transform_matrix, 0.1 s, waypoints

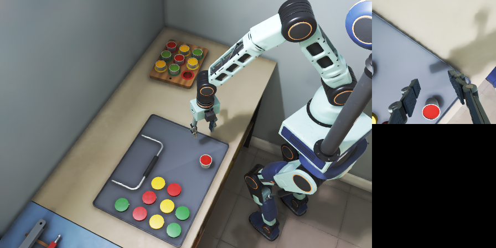R 304 365 877, 0 0 -100, -24 -97 0, 62. Base. Camera -281 912 2072, 45 -35 -82, -62 -79 0
matrix: 0.971 -0.238 0.002 0.304 -0.238 -0.971 -0.004 0.365 0.003 0.003 -1.000 0.877; gripper: 0.062
base: 0.000 0.000 0.000

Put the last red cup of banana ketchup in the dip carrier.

matrix: 0.972 -0.237 0.001 0.228 -0.237 -0.972 -0.003 0.413 0.001 0.003 -1.000 0.876
